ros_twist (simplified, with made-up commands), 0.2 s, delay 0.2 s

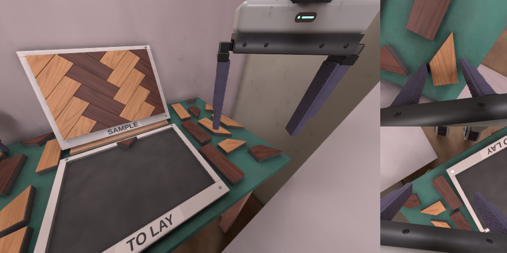R 363 -81 233, 0 0 -100, 0 100 0, 128. L 345 740 30, 0 0 -100, -96 28 0, 69. Base. Camera 156 12 373, 79 11 -60, 14 -99 0

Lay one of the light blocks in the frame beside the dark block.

right_twist: {linear: {x: 0.000, y: 0.000, z: 0.000}, angular: {x: 0.00, y: 0.00, z: 0.00}}
right_gripper: {position: 0.128}
left_twist: {linear: {x: 0.001, y: 0.000, z: 0.015}, angular: {x: 0.00, y: 0.00, z: 0.00}}
left_gripper: {position: 0.043}
cmd_vel: {linear: {x: 0.000, y: 0.000}, angular: {z: 0.00}}
